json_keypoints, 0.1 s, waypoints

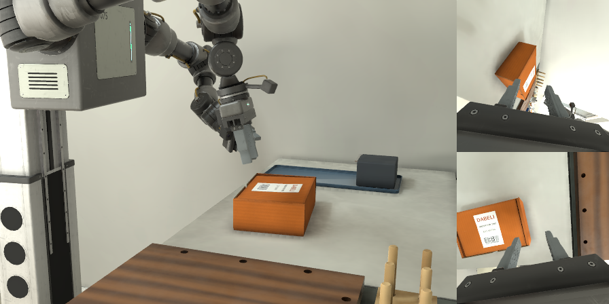R 475 -94 184, 26 -1 -97, -2 -100 0, 50. L 422 240 137, 69 -65 -31, 22 -21 95, 50. Base. Camera 679 -1144 410, -23 95 -20, 97 23 0
{"right": {"points": [443.5, -93.0, 299.8, 475.5, -59.1, 183.8, 473.8, -129.5, 184.1]}, "left": {"points": [338.5, 318.6, 173.9, 429.5, 232.9, 170.1, 413.7, 248.0, 103.2]}, "base": [0.0, 0.0, 0.000]}

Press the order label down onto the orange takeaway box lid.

{"done": true}
